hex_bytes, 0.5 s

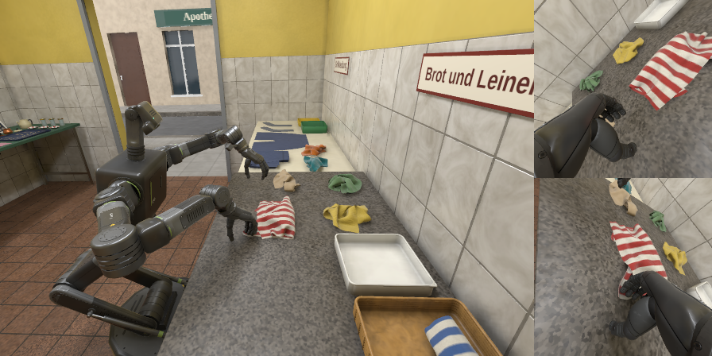R -118 587 805, -5 100 -5, 72 7 69, 56, tips 15 11 124, 21 82 125, 4 82 125, -12 83 122, -27 85 109. L -68 506 1151, 0 100 0, -97 0 24, 56, tips 15 -12 124, 21 -82 126, 4 -82 125, -12 -83 122, -28 -85 109. Base. Camera 604, -1 41 91, 100 3 0

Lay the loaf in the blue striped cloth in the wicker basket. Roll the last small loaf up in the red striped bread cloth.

7FF8018008008008006AE800800800800800800800800800800800800800800800AA47EF8177C47F677E6B8800800800800800800800800800800800800800800800800800800
